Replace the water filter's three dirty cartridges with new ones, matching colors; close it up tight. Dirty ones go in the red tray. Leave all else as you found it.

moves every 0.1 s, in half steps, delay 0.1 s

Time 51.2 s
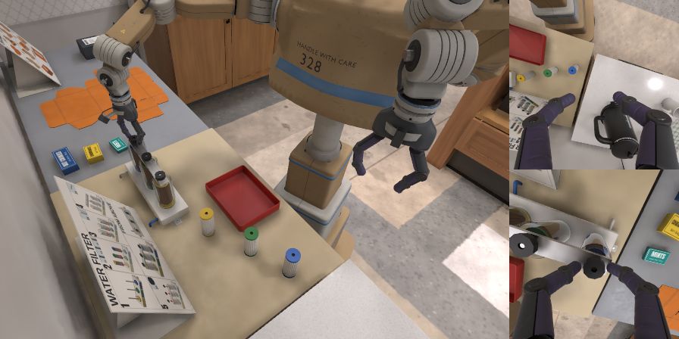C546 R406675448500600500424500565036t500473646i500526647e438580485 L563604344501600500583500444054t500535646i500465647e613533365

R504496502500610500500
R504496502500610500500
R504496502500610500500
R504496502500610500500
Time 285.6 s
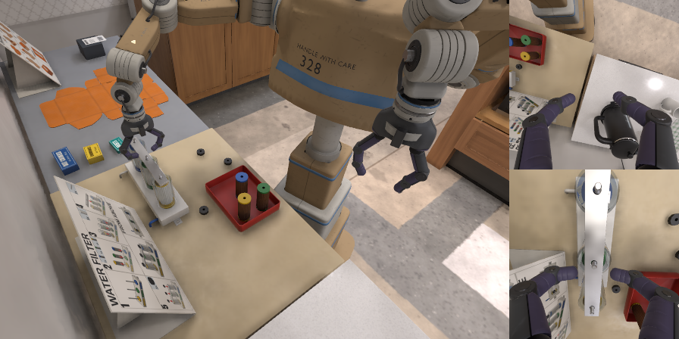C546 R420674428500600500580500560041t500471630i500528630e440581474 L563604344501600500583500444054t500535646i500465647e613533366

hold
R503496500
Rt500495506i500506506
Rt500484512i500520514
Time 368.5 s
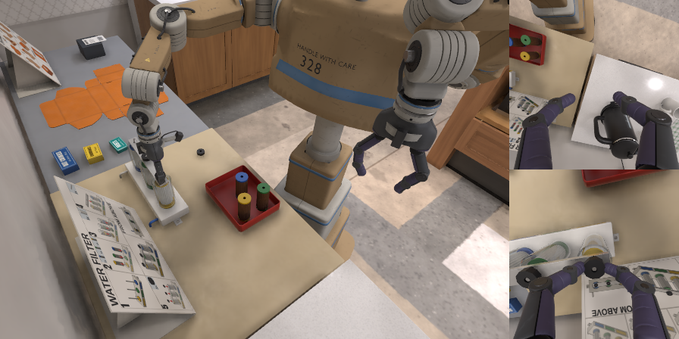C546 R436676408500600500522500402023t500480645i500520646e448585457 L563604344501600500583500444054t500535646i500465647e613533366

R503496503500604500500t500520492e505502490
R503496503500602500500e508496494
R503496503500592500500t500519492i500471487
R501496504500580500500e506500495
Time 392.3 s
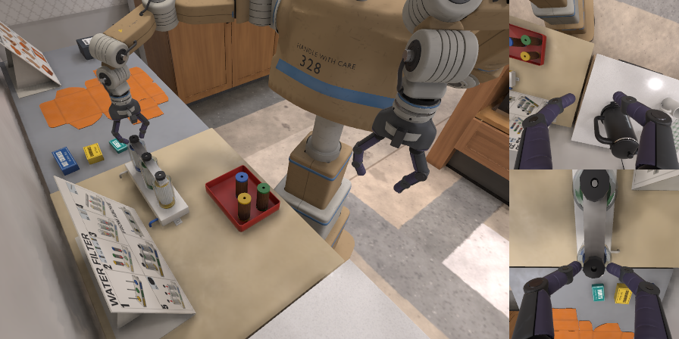C546 R406675448500600500422500437036t500474646i500526646e437585487 L563604344501600500583500444054t500535646i500465647e613533366

R503496500500390500500
R504496502500388500500e502486487
R506496500498390501500
R504496502498390501500
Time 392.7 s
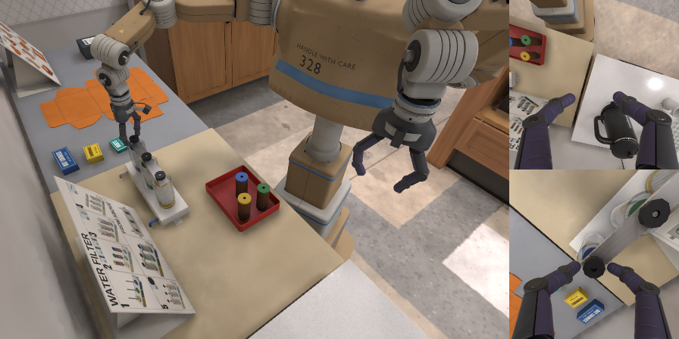C546 R406675448500600500493500400038t500472646i500527647e437583486 L563604344501600500583500444054t500535646i500465647e613533366

R504496502501390502500
R504496502501390502500e502504490
R504496499500388500500
R504496502500392500500
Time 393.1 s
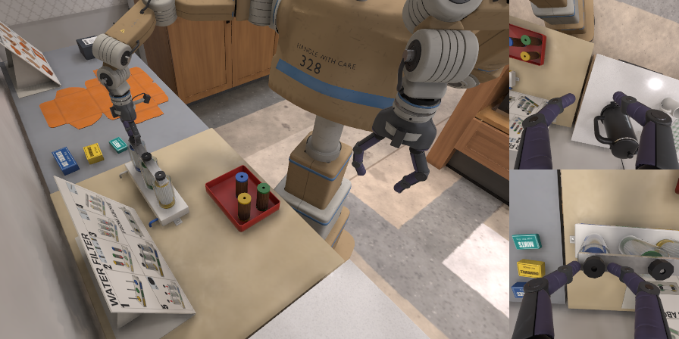C546 R406675448500600500569500428038t500472646i500527647e437581486 L563604344501600500583500444054t500535646i500465647e613533366

R504496502500390500500e501502492
R503496500500390500500
R504496502500390500500e501506492
R503494500498390501500
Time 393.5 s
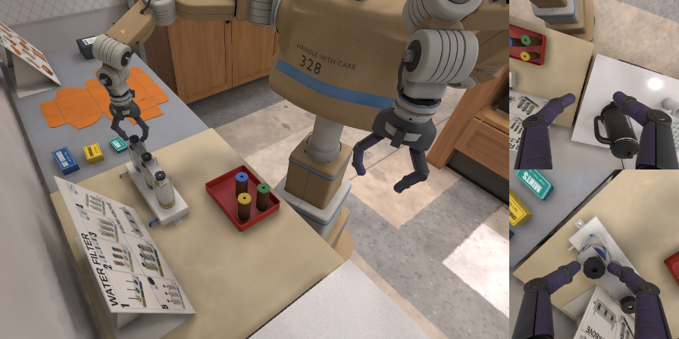C546 R406675448501600500600499502038t500472646i500527647e438580486 L563604344501600500583500444054t500535646i500465647e613533366

R504498502498390501500e502504496
R504496502500388503500
R504496502501388502500e502504490
R503496500500390500500
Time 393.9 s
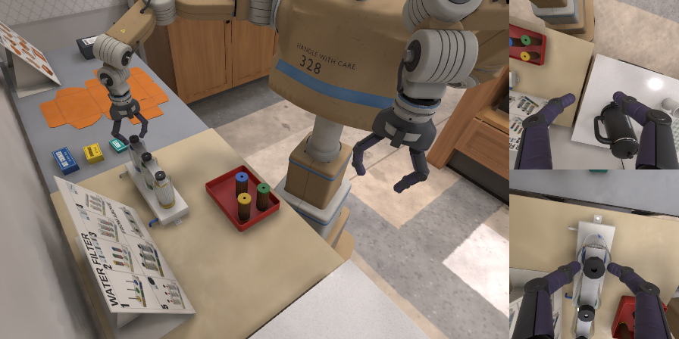C546 R406675448500600500566500575038t500472646i500527647e437580486 L563604344501600500583500444054t500535646i500465647e613533366

R504496502500390500500e504506492
R503494500500388500500t500505500i500495500
R504498502500392500500e502504490
R504496502498416501500t500506500i500495500
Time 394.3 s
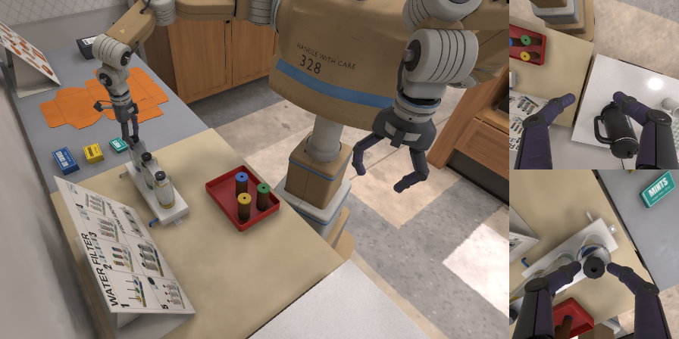C546 R406675448501600500488500599033t500475646i500525647e438580486 L563604344501600500583500444054t500535646i500465647e613533366

R504496502t500501500i500499500
R504496502500516500500t500507498i500491497
R504496502500568500500t500513495i500481493
R504496502500600500500t500517493i500476490
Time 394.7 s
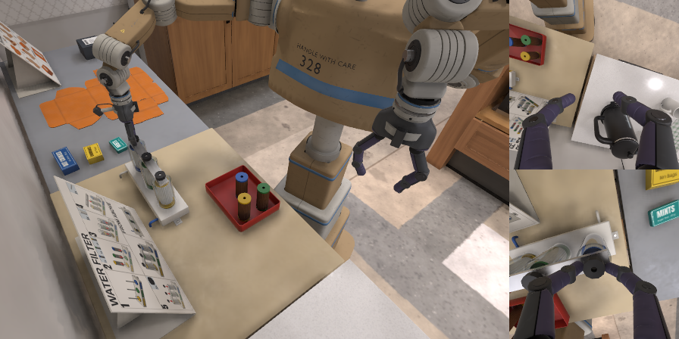C546 R406675448500600500475500597028t500478646i500522646e437581486 L563604344501600500583500444054t500535646i500465647e613533366

R504496502500612500500
R504496502500610500500t500516494i500476491
R504496502500608500500
R504496502500610500500
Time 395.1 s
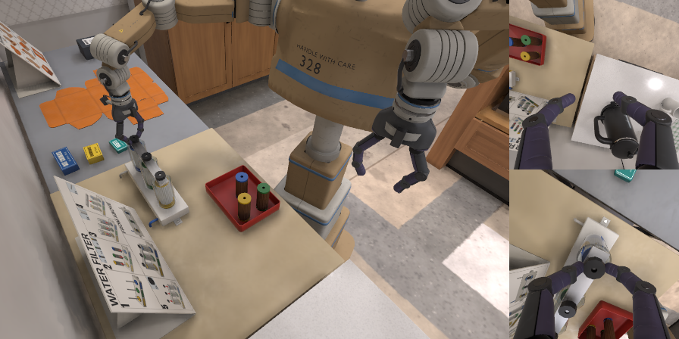C546 R406676448500600500553500585025t500479645i500521646e437584487 L563604344501600500583500444054t500535646i500465647e613533366

R504496502500612500500
R503496500500612500500e501504489
R503496500500610500500e504492489
R503494500500612500500
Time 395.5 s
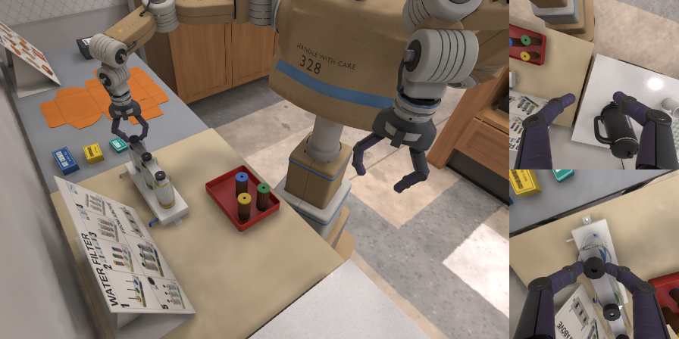C546 R406676448500600500600500506025t500479645i500521646e437585487 L563604344501600500583500444054t500535646i500465647e613533366

R503496500500610500500e502504490
R504496502500612500500
R503494500500610500500e504500492
R503496500500610500500
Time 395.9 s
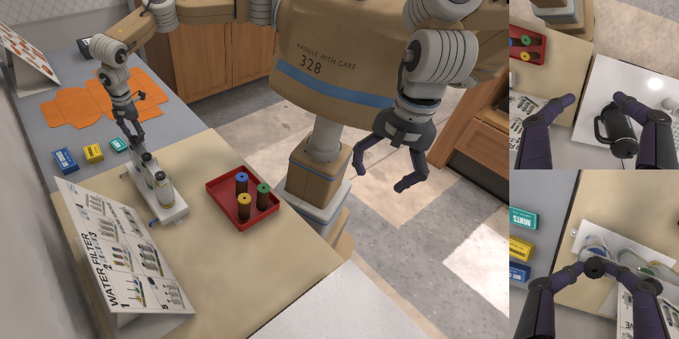C546 R406676448500600500571500430025t500479645i500521646e437586487 L563604344501600500583500444054t500535646i500465647e613533366

R503496500500610500500e502498490
R503496500500610500500
R503496500500610500500e501502492
R503496500500610500500e501498492
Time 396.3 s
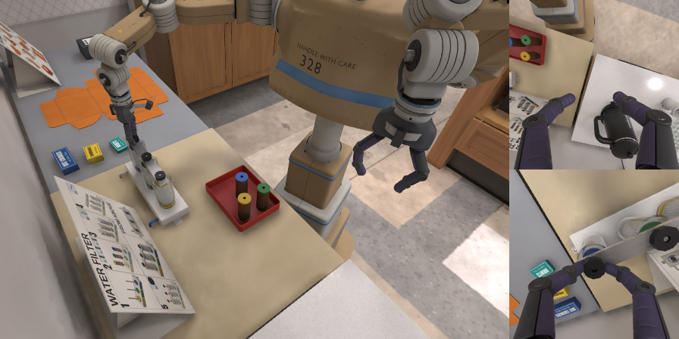C546 R406676448501600500497500400025t500479645i500521646e437586487 L563604344501600500583500444054t500535646i500465647e613533366

R503494500500612500500
R503494500501610502500e501500492
R501496502501612502500e500496494 Le496498498
R503494503498588501500t500508497i500488496
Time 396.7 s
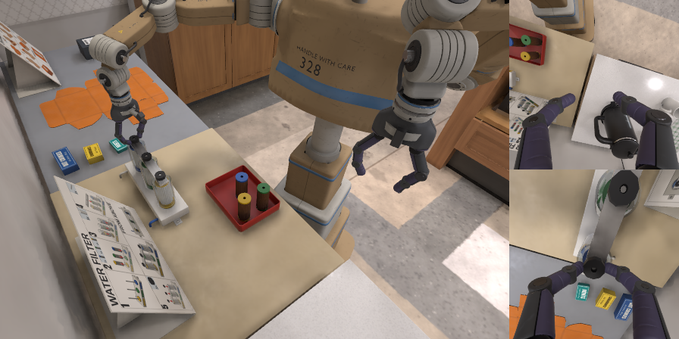C546 R406676448500600501424501435025t500479646i500520646e437586487 L563604344501600500583500444054t500535646i500465647e613534366

R504496502498542501500t500501500i500500501
R504496502500512500500t500498500i500502500
Rt500496500i500504500
Ri500504499
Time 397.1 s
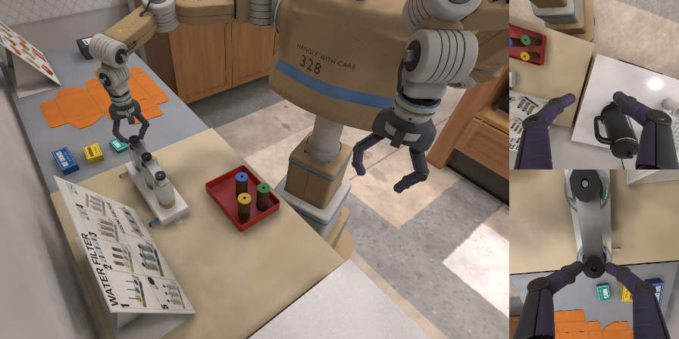C546 R406675448500600500413500451030t500476646i500522647e437586487 L563604344501600500583500444054t500535646i500465647e613533366

hold
Rt500499500
R504496502500474500500t500499500
R504496502500430500500t500499500i500501500e501490489
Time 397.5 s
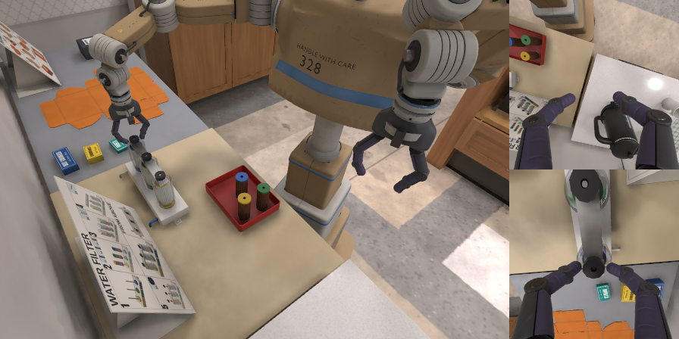C546 R406676448500600500414500449035t500474646i500526646e437586487 L563604344501600500583500444054t500535646i500465647e613533366

R504496502500400500500
R504496502500390500500
R504496502500388500500e502486487
R503496500498392501500
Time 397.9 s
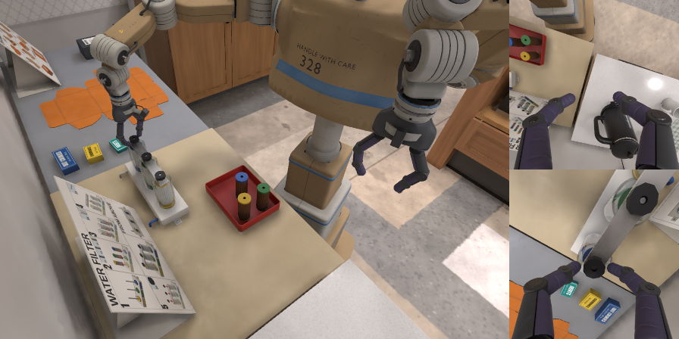C546 R406676448501600500470500405037t500473646i500527646e437584486 L563604344501600500583500444054t500535646i500465647e613533366

R504496502498390501500
R504496502501390502500
R504496502501390502500e504502489
R503496500500390500500
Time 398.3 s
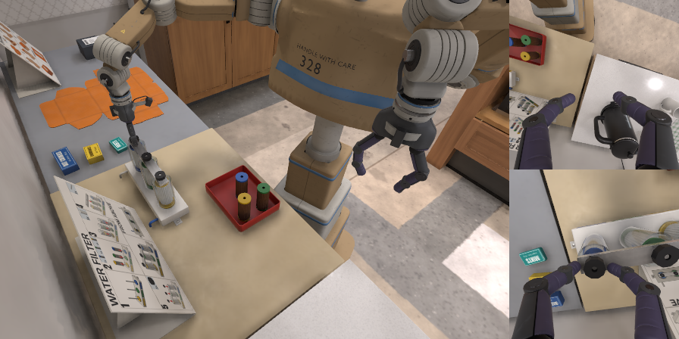C546 R406675448500600500559500419037t500473646i500527646e437581486 L563604344501600500583500444054t500535646i500465647e613533366

R504498502500388500500e499504493
R506496500500388500500
R504496502500390500500e499506493
R503496500498390501500
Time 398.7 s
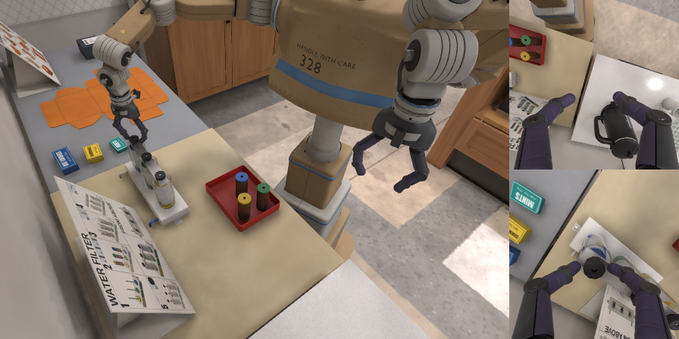C546 R406676448500600500599500490037t500473646i500527646e437581486 L563604344501600500583500444054t500535646i500465647e613533366

R504496502500388500500e501504492
R504496502501386502500
R504496502500390500500e501506492
R504496499500390500500
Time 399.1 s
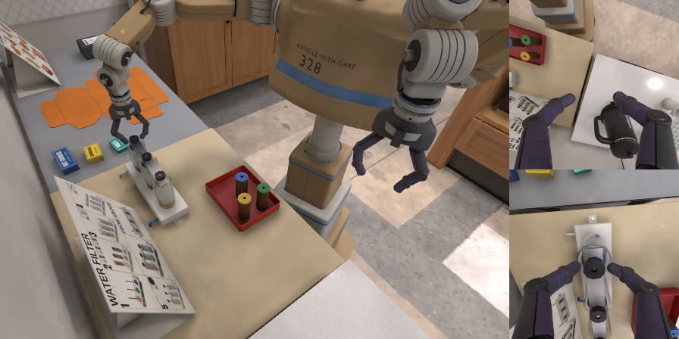C546 R406675448500600500574500567037t500473646i500527646e437581486 L563604344501600500583500444054t500535646i500465647e613533366

R504496502498390501500
R504496502498390501500e500502497
R503496503500390500500t500505500i500496500
R504496502500392500500e502504490
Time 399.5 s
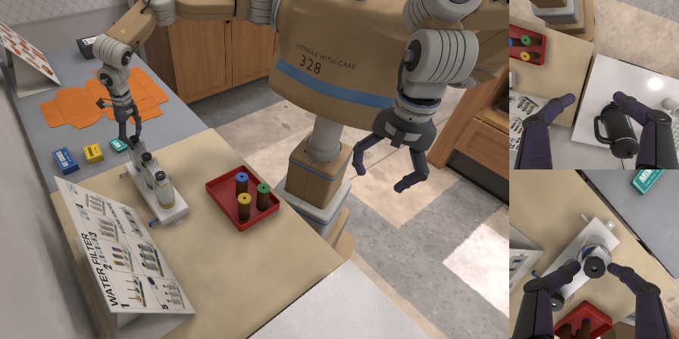C546 R406676448500600500510500600037t500473646i500527646e437581486 L563604344501600500583500444054t500535646i500465647e613533366

R504496499498416501500t500505500
R504496502501460502500t500504500i500496500
R504496502500516500500i500496501
R504496502500568500500i500497499
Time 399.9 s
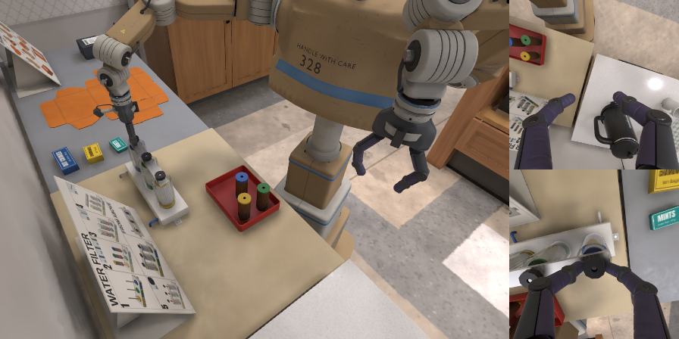C546 R406676448500600500469500595027t500478646i500522647e437581486 L563604344501600500583500444054t500535646i500465647e613533366

R503496503500600500500t500508497i500489496
R503496503500608500500t500514494i500480492
R504496502500610500500t500517493i500478491
R504496502500610500500i500477491
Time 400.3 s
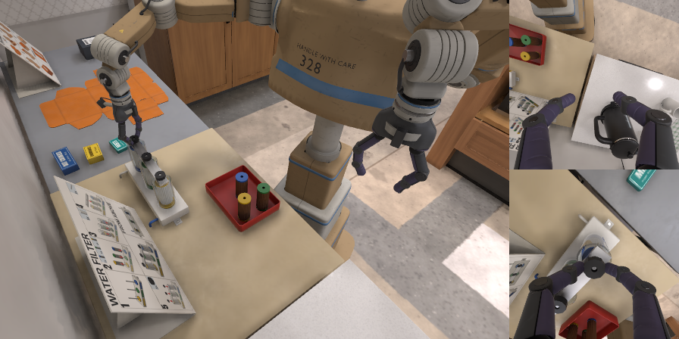C546 R406676448500600500545500589024t500480646i500521646e437584487 L563604344501600500583500444054t500535646i500465647e613533366

R504496502500612500500
R504496502500608500500t500516494
R504496502500610500500e499504490
R504496502500610500500
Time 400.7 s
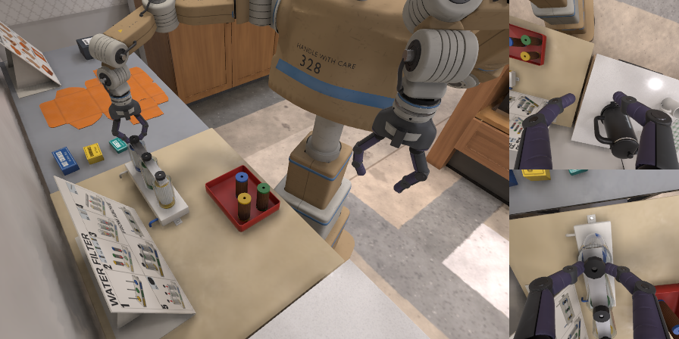C546 R406676448500600500593500536024t500480646i500520646e437586488 L563604344501600500583500444054t500535646i500465647e613533366

R504496502500610500500e502498490
R504496502500610500500
R503496500500610500500e500500487
R503496500500610500500
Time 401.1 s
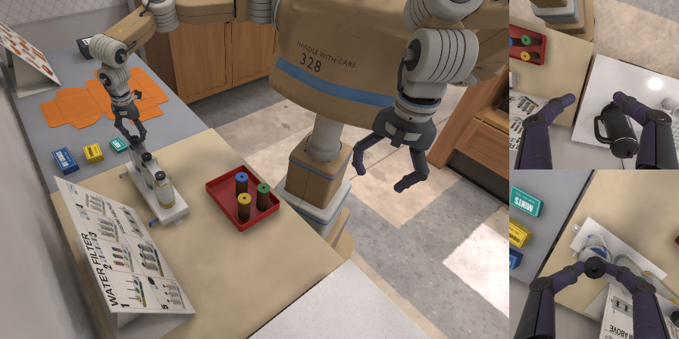C546 R406676448500600500584500446024t500480645i500521646e437586487 L563604344501600500583500444054t500535646i500465647e613533366

R504494502500610500500e501502492
R503496500500610500500e504496489
R503496500500610500500
R503496500500610500500e501502489
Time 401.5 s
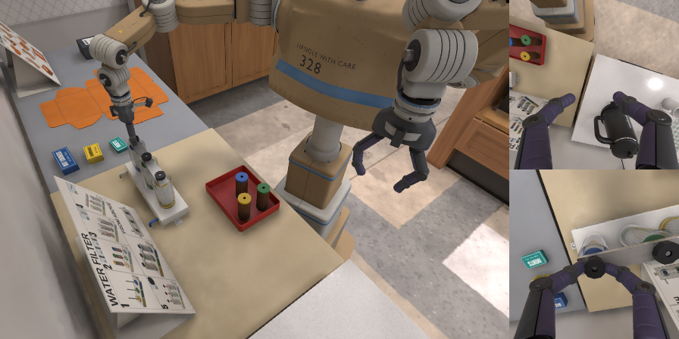C546 R406676448500600501517500401024t500480646i500521646e437586487 L563604344501600500583500444054t500535646i500465647e613533366

R503496500500610500500e501498489
R503494500498610501500
R503496500498614501500e498500494
R503496500500610500500
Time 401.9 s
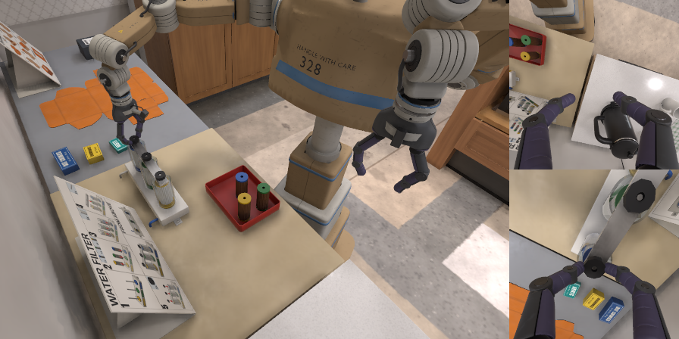C546 R406676448500600500447500415024t500480646i500520646e437586487 L563604344501600500583500444054t500535646i500465647e613534366

R503496500500586500500t500508497i500488496
R503496500498544501500t500501500i500500501e498500494
Rt500498500i500502500
Rt500497500i500504500
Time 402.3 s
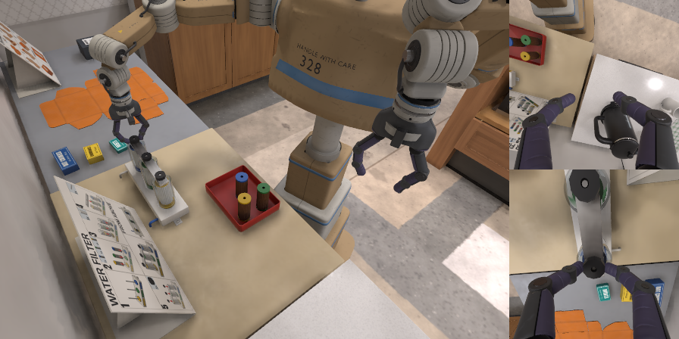C546 R406676448500600500412500452027t500477646i500521647e437586487 L563604344501600500583500444054t500535646i500465647e613533366

R504496502500500500500t500496499i500505499
Ri500503500
Ri500502500
R504496502500474500500t500499500i500501500
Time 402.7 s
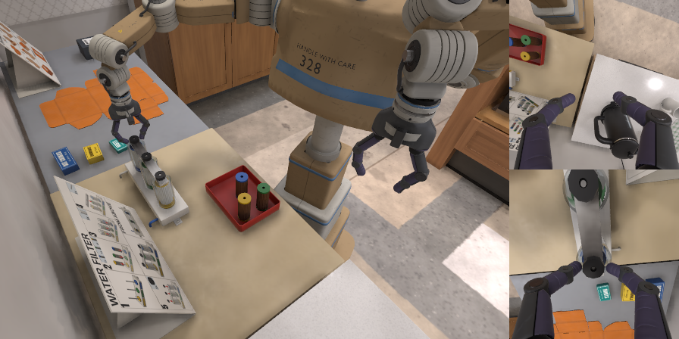C546 R406676448500600500412500452034t500474645i500525646e437586487 L563604344501600500583500444054t500535646i500465647e613533366

R504496502500430500500i500502501
R506496500500400500500t500499501
R506496500500390500500
R504496502500388500500
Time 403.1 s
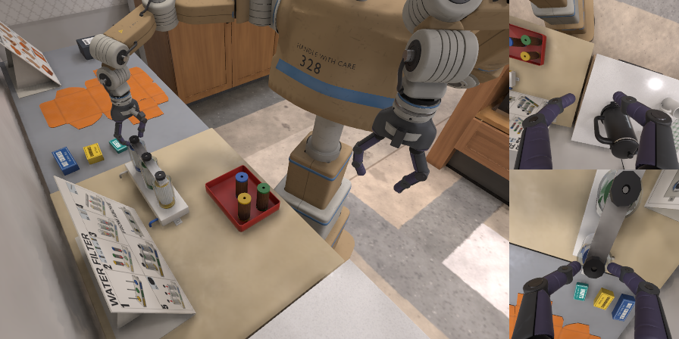C546 R406676448500600500460500408038t500473646i500527647e437584487 L563604344501600500583500444054t500535646i500465647e613533366

R504498502500390500500e501484486
R503496500498392501500
R504496502498388501500
R504496502501390502500e498502491
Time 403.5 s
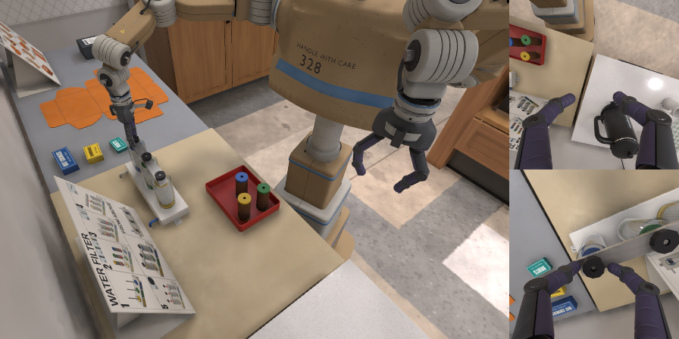C546 R406676448500600500541500409038t500473646i500527647e437581486 L563604344501600500583500444054t500535646i500465647e613533366

R503496500501390502500
R504496502500390500500e499506493
R504496502500390500500
R504498502501388502500
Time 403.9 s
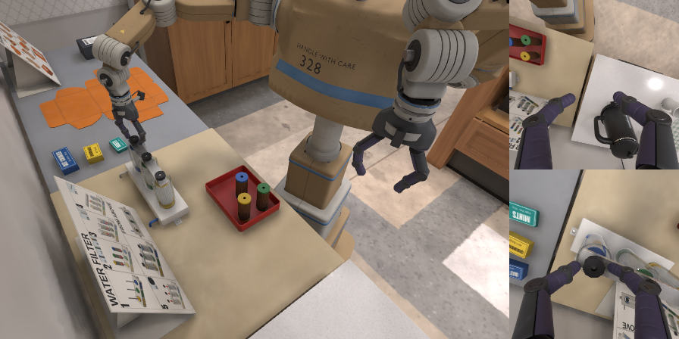C546 R406676448500600500591500459038t500473646i500527647e437581486 L563604344501600500583500444054t500535646i500465647e613533366

R503496500500390500500e501502489
R504494502500388500500
R504496502500388500500e499506496
R503496500498386501500 Le495498497
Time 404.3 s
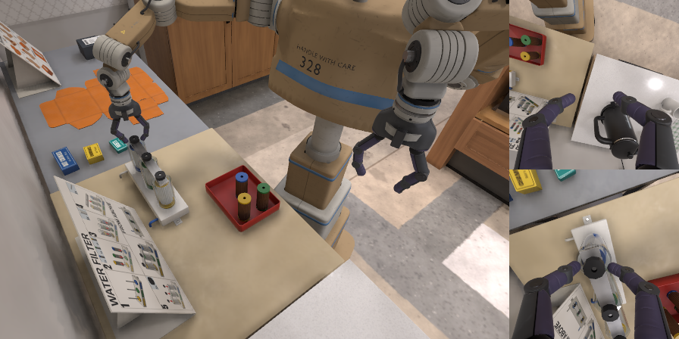C546 R406676448500600500591500541038t500473646i500527647e438581486 L563604344501600500583500444054t500535646i500465647e613534366

R504496502500390500500e499506493
R504494499498390501500 Le495498494
R504500505501390502500e499506493
R503494500500388503500t500506500i500494500
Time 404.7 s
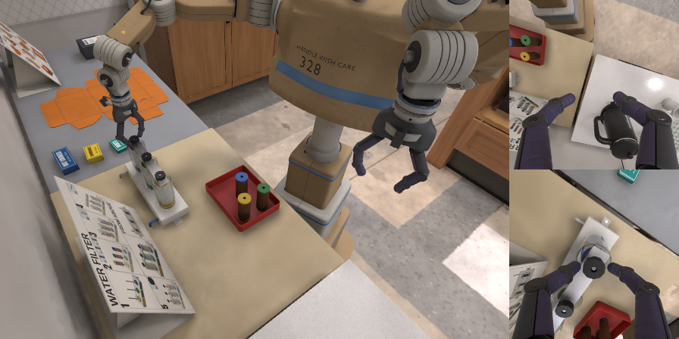C546 R406676448500600500521500598038t500473646i500527647e437580486 L563604344501600500583500444054t500535646i500465647e613533366

R505498503500390500500e500508494
R504494502500416500500t500506500i500494500
R504496502500460500500t500503499i500495499
R504496502500516500500t500509496i500487495
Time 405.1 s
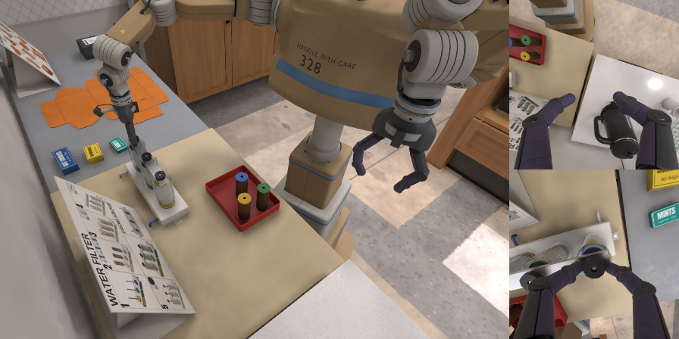C546 R406676448500600500462500592028t500478647i500522647e437581486 L563604344501600500583500444054t500535646i500465647e613533366

R504496502500570500500t500515494i500479491
R504496502500600500500t500516493i500477490
R504496502500610500500t500517494i500477491
R504496502500610500500t500516494
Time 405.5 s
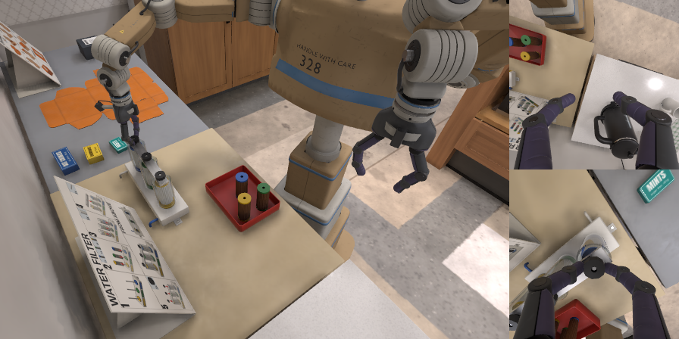C546 R406676448500600500516500599025t500479645i500520646e437583486 L563604344501600500583500444054t500535646i500465647e613533366

R504496502500608500500
R504496502500612500500
R504494502500612500500
R504494502500610500500e502502493
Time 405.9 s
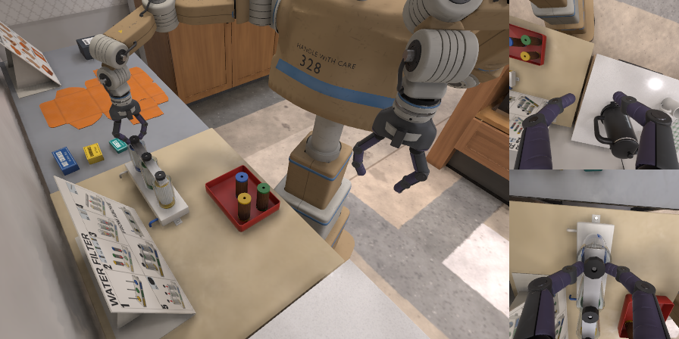C546 R406676448500600500584500554024t500479645i500520646e437586487 L563604344501600500583500444054t500535646i500465647e613533366

R504496502500610500500e498494488
R503496500500612500500
R503494500500612500500e500504487
R504496502500610500500
